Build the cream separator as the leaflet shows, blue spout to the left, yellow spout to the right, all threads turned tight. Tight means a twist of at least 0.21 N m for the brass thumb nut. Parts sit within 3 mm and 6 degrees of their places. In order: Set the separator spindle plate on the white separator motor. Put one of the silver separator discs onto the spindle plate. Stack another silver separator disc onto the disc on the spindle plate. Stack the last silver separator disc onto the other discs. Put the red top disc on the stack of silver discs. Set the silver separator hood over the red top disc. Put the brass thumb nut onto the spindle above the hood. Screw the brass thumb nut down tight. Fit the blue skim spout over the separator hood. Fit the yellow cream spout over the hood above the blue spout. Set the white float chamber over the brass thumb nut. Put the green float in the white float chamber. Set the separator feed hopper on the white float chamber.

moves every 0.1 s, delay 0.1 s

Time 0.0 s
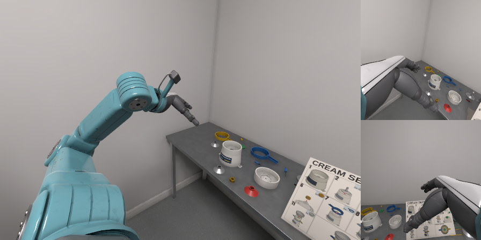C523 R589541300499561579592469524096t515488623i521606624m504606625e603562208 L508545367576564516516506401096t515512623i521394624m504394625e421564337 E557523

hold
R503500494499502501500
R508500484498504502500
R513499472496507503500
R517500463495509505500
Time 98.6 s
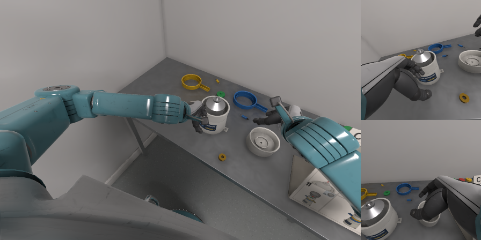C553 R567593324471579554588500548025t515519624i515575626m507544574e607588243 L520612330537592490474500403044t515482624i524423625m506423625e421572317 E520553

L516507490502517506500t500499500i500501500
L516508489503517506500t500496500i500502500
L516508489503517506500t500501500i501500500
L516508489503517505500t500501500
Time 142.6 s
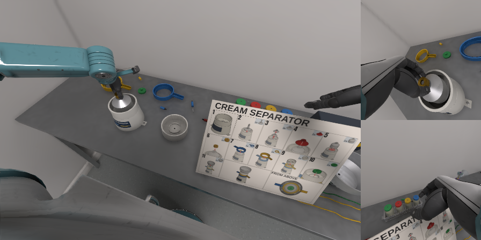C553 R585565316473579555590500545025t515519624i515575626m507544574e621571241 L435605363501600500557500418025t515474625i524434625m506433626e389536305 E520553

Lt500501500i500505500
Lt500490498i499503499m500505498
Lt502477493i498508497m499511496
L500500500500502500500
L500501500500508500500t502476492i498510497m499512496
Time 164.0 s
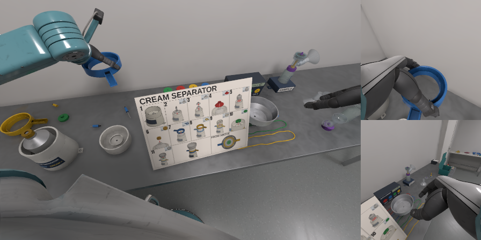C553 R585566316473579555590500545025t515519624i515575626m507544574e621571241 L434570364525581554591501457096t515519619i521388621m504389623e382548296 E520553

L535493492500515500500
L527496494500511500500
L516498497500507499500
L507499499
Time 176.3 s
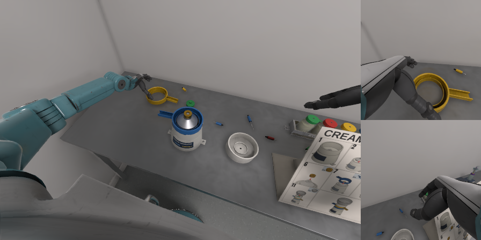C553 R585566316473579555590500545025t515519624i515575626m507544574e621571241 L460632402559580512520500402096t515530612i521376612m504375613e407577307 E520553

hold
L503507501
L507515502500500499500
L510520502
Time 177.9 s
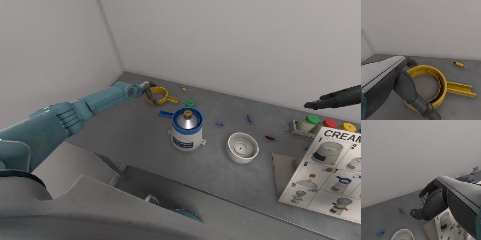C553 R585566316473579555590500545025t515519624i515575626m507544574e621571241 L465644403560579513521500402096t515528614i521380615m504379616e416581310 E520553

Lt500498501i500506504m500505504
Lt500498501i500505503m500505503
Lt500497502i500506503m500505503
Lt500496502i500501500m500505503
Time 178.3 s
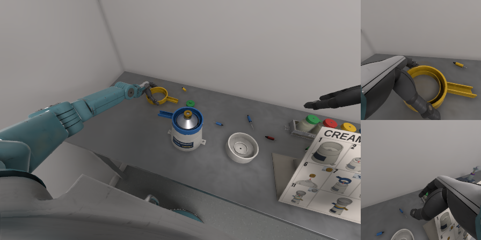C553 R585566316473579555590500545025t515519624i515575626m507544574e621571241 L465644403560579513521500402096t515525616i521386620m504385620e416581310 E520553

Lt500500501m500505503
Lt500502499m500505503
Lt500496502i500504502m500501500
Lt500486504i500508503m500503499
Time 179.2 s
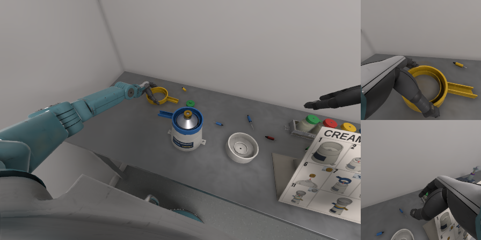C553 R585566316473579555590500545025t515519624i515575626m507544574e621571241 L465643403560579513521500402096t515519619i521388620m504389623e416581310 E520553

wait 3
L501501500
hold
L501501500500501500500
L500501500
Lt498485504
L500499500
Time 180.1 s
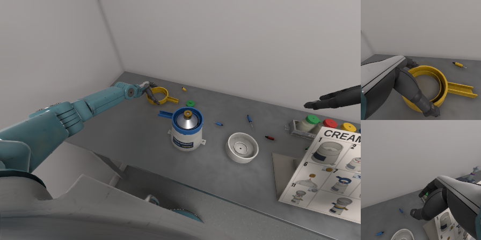C553 R585566316473579555590500545025t515519624i515575626m507544574e621571241 L465644403560579513520501402096t516519619i521388620m504389623e417581310 E520553

L501489498
L503477495
L507468487
L512463477
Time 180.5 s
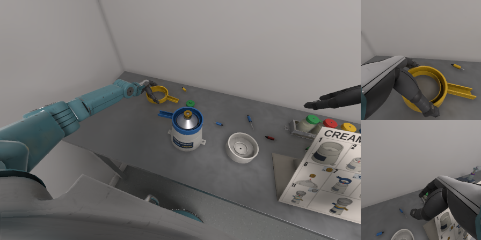C553 R585566316473579555590500545025t515519624i515575626m507544574e621571241 L466639402560579513520500402096t515519619i521388620m504388623e413580309 E520553

L516462471
L518463468
L519465467
L520466466
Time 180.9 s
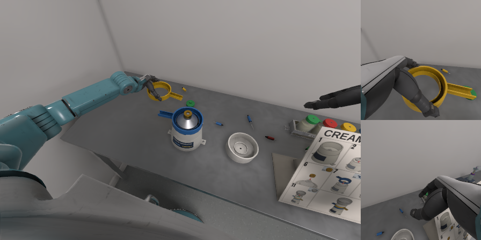C553 R585566316473579555590500545025t515519624i515575626m507544574e621571241 L472623391559579513520501402096t515519619i521388620m504388623e403578303 E520553

L521467465
L522468465500500500500e494495499
L523471464e498496501
L524473463
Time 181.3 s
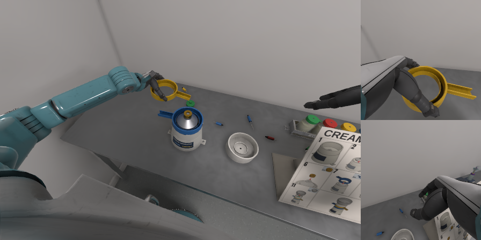C553 R585566316473579555590500545025t515519624i515575626m507544574e621571241 L481609376559579514521501402096t515519619i521388620m504388623e399577301 E520553

L525474462
L525477461t500486504i500516505m500510502
L526481460
L527486459
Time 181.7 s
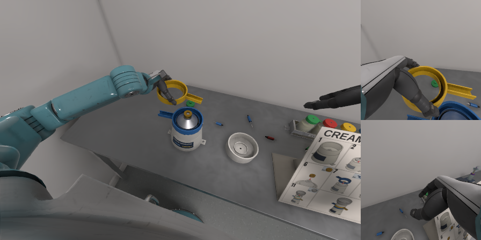C553 R585566316473579555590500545025t515519624i515575626m507544574e621571241 L492598360559579514521501402096t515519619i521388620m504388623e402578302 E520553

L527493461e524513506
L525499464e525514505
L519505472e520514501
L513509481e513511497
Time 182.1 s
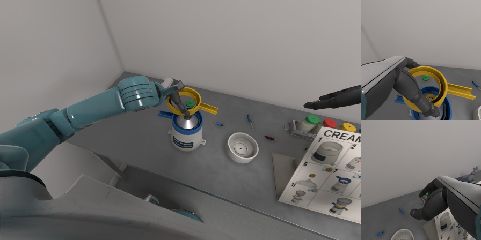C553 R585566316473579555590500545025t515519624i515575626m507544574e621571241 L503594343559579514521501402096t515519619i522388621m504389623e412584305 E520553

L506507491e506506497
Le501502499
L500501500
hold
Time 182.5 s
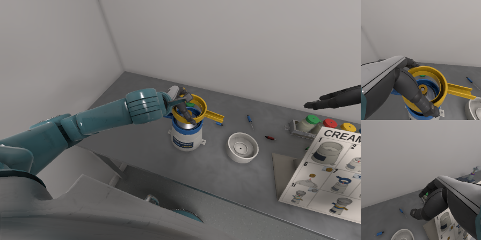C553 R585566316473579555590500545025t515519624i515575626m507544574e621571241 L507596338559579513521501402096t515519619i522388621m504389623e415587304 E520553

L500501500500500499500t499487504
L498508501499499497500
L496516501498498495500
L497520501499499496500
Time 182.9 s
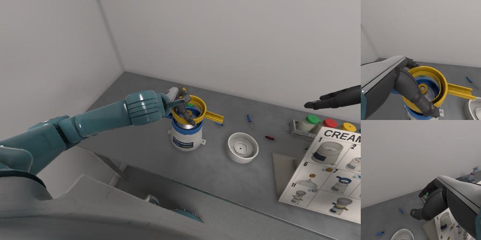C553 R585566316473579555590500545025t515519624i515575626m507544574e621571241 L506599338562578513522499402096t515520619i522388621m504389623e414588303 E520553

L499520500
L500516500
L500512500
L500508500
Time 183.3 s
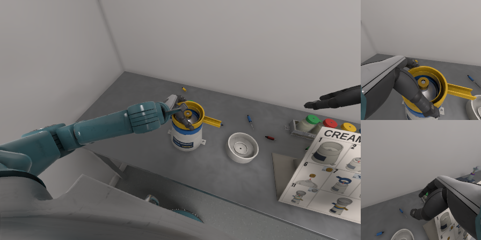C553 R585566316473579555590500545025t515519624i515575626m507544574e621571241 L506606338563576513522498402096t515520619i522388621m504389623e411590298 E520553

L500506500e498499499
Le499498501
hold
hold
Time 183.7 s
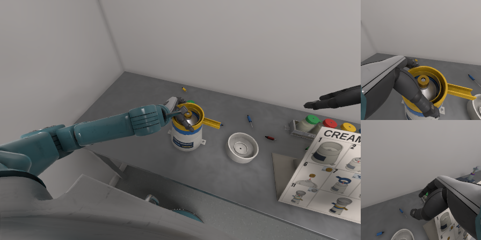C553 R585566316473579555590500545025t515519624i515575626m507544574e621571241 L506608339563576513522499402096t515520619i522388621m504389623e411590297 E520553

Lt500493502i499508503m500505501
L500500500t500499500i499500500m499500500
Lt500501499i500499499m500499499
Lt500502499i500499499m500499499
Lt499503499i500499499m500499499
Lt499503498i500498498m500498498
Lt501508495i500492494m500491493
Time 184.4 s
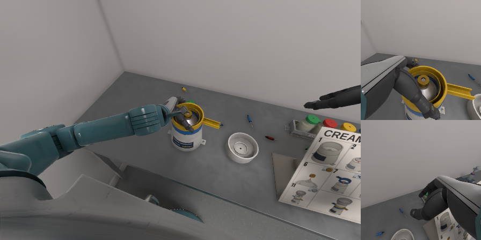C553 R585566316473579555590500545025t515519624i515575626m507544574e621571241 L506608338563576513522498402096t515523618i522385619m504386622e411590297 E520553

Li500493495
Lt499503498
Lt500500499i499499499
Lt500499500
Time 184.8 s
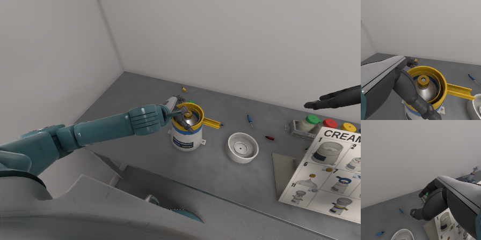C553 R585566316473579555590500545025t515519624i515575626m507544574e621571241 L506608338563576513522498402096t515529613i521379614m504378615e411590297 E520553

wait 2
Rt500498501i500503500m500500502
Rt500486501i500518498m499504513
Rt500466497i502537492m498524534
Rt500454486i505544485m497564537
Rt500460482i505536484m499578520
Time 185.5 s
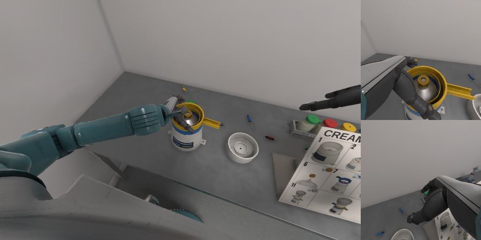C553 R585566316473579555590500545068t515496624i516602622m505556600e621571241 L506608338563576513522498402096t515528614i521379614m504378615e411590297 E520553

Rt499477484i504520488m500557501
Rt500491492m501526493
Rt500497497m500511495
hold
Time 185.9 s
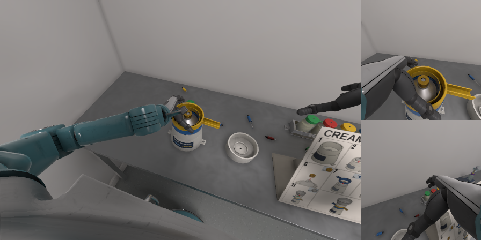C553 R585566316473579555590500545096t515464607i521629607m504625610e621571241 L506608338563576513522498402096t515528614i521379614m504378615e411590297 E520553

R497505503t500504504i500496504m500498503 L497494499
R491513508498499499500 L492483498
R485524511496499498500t500504504i500496504 L483476502500497500500
R481535511495499497500t500501500i500499500m500499500 L470476508500493500500
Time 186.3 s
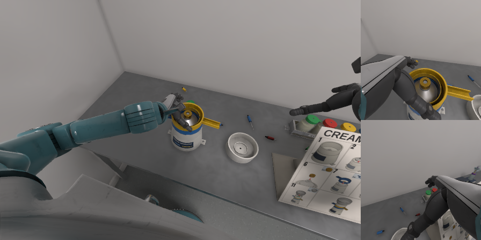C553 R582570319473580553589500545096t515467610i521626610m504626612e620572242 L503604338563576513523498403096t515528614i521379614m504378615e409589298 E520553

R481543508495498497500t500505502i500497501m500498500 L461484513500489501500e475482498
R484546502495497498500t500501501i500500501m500501500 L456496517500485501500e474483494
R487548498496498498500t500503502i500497502m500499501 L455504520500482501500e476486490
R487549496497498499500t500507504i500494504m500497502 L455507521500481501500e479488489
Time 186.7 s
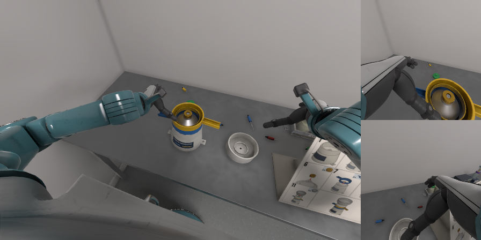C553 R575588320475585546588500548096t515470612i521624612m504625612e615579243 L486599344559577525540498408096t515528613i521379614m504378615e400582297 E520553

R487549495499498499500t500499500i500500501m500499501 L455509521500482502500e481488490
R488550495500498500500t500499500i500500501 L455510521499482502500e483489491
R488548496501498501500t500495497i500503498 L456510521500482501500e487490491
R489546497502498501500 L458510520500483501500e489491492
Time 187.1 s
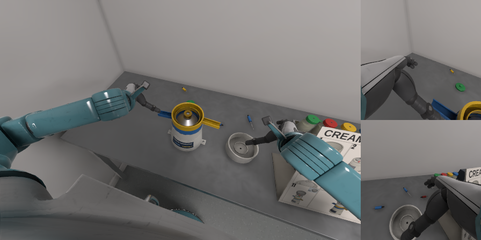C553 R569610318474586544586500551096t515471613i521622614m504624614e612587237 L466602354549578539564499423096t515528614i521379614m504378615e391577292 E520553

R491539499502498501500t500498499m500501500 L464509517500485501500e493493496
R493530501 L473507513500488501500
R496519502501499501500 L483505509500492501500
R499508501 L492502504
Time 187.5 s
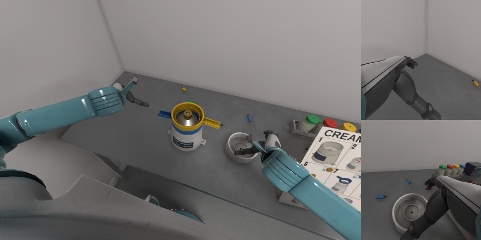C553 R566625318472585545585500552096t515469612i521624612m504625614e609592231 L452606360540578548578499437096t515528614i521379614m504378615e387573290 E520553

R500502500500500500500
hold
hold
hold
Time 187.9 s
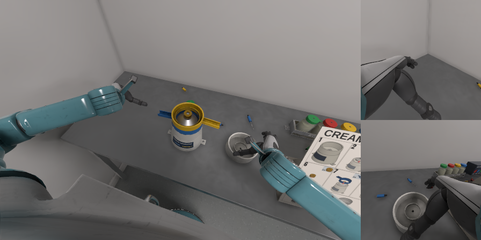C553 R565626318472584545585500553096t515469612i521624612m504625614e608593230 L450606361538578549579500438096t515528614i521379614m504378615e387573289 E520553

hold
R501499500
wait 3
R499508502
R497516505e495503503
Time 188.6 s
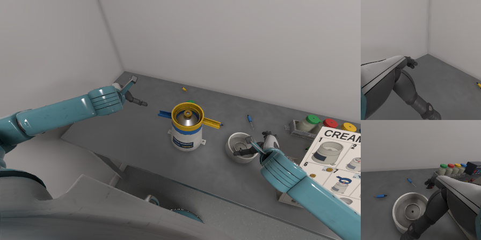C553 R566626319472584546585500553096t515469612i521624612m504625614e608593230 L451606361538578549579500438096t515528613i521379614m504378615e387573290 E520553

R496520506e494504503
R496520506e493505503
R497517504
R498512503
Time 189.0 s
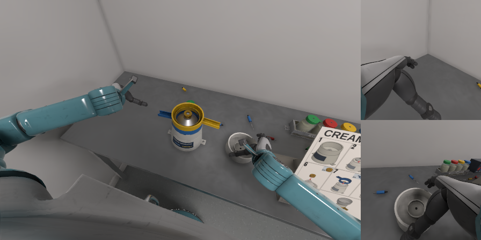C553 R564635321472585545585500553096t515469612i521624612m504625614e606595231 L451606361538579549579500438096t515528613i521379614m504378615e387573290 E520553

R498508502 L500500500
R499505502
R500503501
hold
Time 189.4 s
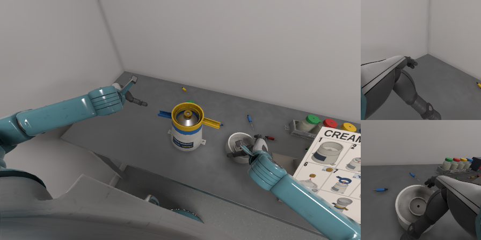C553 R564638322472585545585500553096t515469612i521624612m504625614e604596232 L451606361538578549579500438096t515528614i521379614m504378615e387573290 E520553

hold
Rt500503501i500498502m500496502
Rt500505503i500496504m500494504
Ri500495504
Ri500494505m500495504
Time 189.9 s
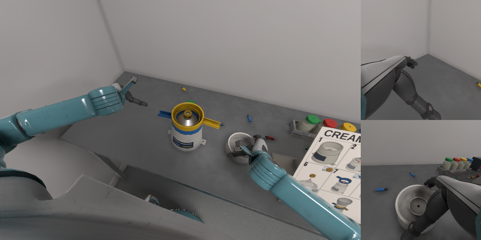C553 R563638322472584545585500553096t515472614i521621615m504620616e604596232 L451606361538579549579500438096t515528613i521379614m504378615e387573290 E520553

Ri500493504m500495503
Rt500501500i500493504m500495503
Rt500502501i500497501m500495503
Rt500504502m500496503
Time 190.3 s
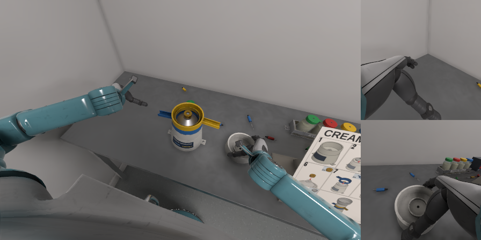C553 R564638322472584546585500553096t515475615i521614620m504614620e604596232 L451606361538579549579500438096t515528613i521379614m504378615e387573290 E520553

Rt500504503m500496503
Rt500504503i500501500m499500500
Rt500503501i500498501m500498500
Rt500510503i500493502m500495500
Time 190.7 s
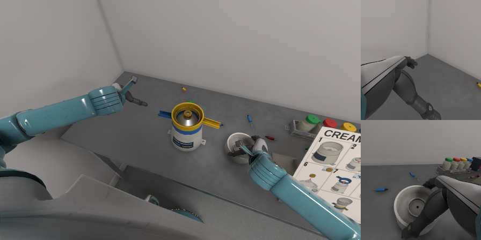C553 R564638322472584546585500553096t515478618i521614619m504613622e604596232 L451606361538579549579500438096t515528613i521379614m504378615e387573290 E520553

Rt500517505i500488504m500492502
Rt500517505i500489504m500491502
Rt500517505i499489504m500491502
Ri499488504m500491502
Rm500490502
Rt499516504
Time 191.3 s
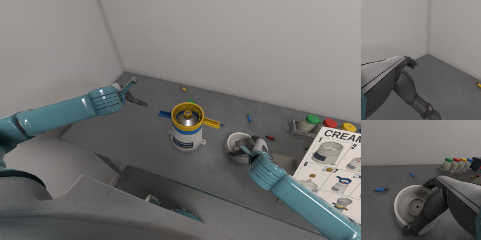C553 R563638322472584546585500553096t516482619i521612620m504612622e604596232 L451606361538578549579500438096t515528613i521379614m504378615e387573290 E520553

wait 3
R500488500
R500475500
R500461502500496500500t498514504i499487504m501489502e511487508
R500452502500492500500e517481510
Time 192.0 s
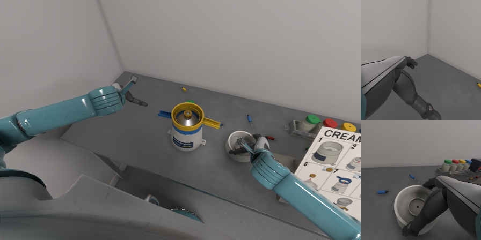C553 R563633322472584546585500553096t516482619i521612620m504612622e605595232 L451606361538579549579500438096t515528614i521379614m504378615e387573289 E520553

R499448503500487500500e520477509
R496449503500484500500e519475509
R491449504500482500500e516475512
R486451504500482500500e512477517
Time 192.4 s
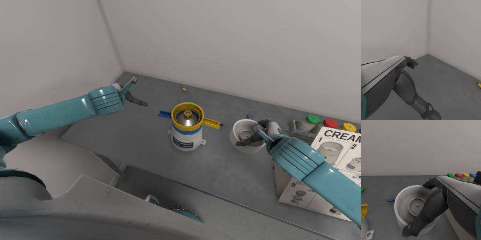C553 R562612323464584540575500567096t515481619i521612620m504612623e612586236 L451606361538578549579500438096t515528613i521379614m504378615e387573289 E520553

R477456505500482500500e504481523
R468462507500482500500e496486528
R459472508500482500500e488491532
R454481509500482501500e483495533
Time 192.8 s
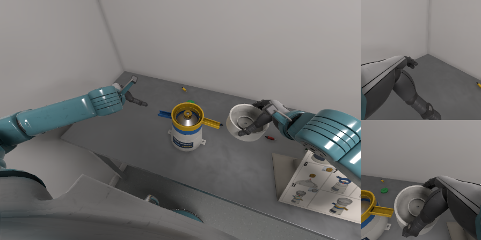C553 R552593324455585529554500584096t515481619i521612620m504612623e614578246 L451606361538579549579500438096t515528614i521379614m504378615e387573290 E520553

R451488510500482501500e479497532
R450492512500483500500e476497531
R450495514500483500500
R451498516500482500500t500514504i499487504
